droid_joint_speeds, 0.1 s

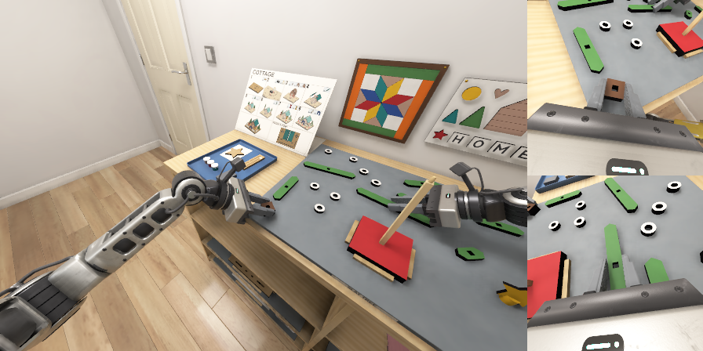R joints 83 87 -106 96 -32 36 -81, 461 -363 28, 54 62 -57, 75 -66 -1, 25. L joints 33 30 -42 111 -113 60 -23, 442 -4 32, 25 -78 -57, -95 -31 0, 31. Torso joints 367. Base. Head 1 39. Camera 125 1 401, 77 1 -63, 1 -100 0

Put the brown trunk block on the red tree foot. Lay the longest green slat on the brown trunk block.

[0.00, 0.00, 0.00, -0.01, 0.01, 0.00, -0.01, 1.00, 0.28, -0.11, -0.04, -0.05, 0.28, 0.24, -0.11, 1.00, 0.000, 0.000, 0.000, 0.00, 0.00, 0.00]
